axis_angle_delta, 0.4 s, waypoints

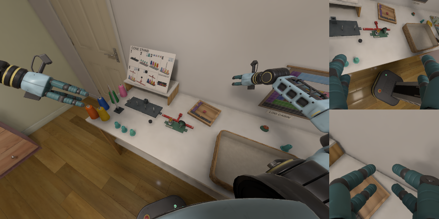R 562 -635 321, 77 -19 -61, -24 -97 0, 24, tips 19 -20 131, 19 20 131, -19 20 131, -19 -21 131. L 524 177 434, 2 -74 -67, -82 -39 41, 112, tips 19 66 131, 19 -66 131, -19 -66 131, -19 66 131. Base. Camera 134 -22 698, 65 -21 -73, -30 -95 0

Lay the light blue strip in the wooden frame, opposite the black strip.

right position: -0.2 -0.2 -0.1; rotation: 0.71 0.66 -0.25 0.4; gripper: 2.4; index: 0.0 0.0 0.0; middle: 0.0 0.1 0.0
left position: -0.1 -0.2 0.0; rotation: 0.73 -0.68 0.06 0.2
base: -7.1 -6.7 -7.2
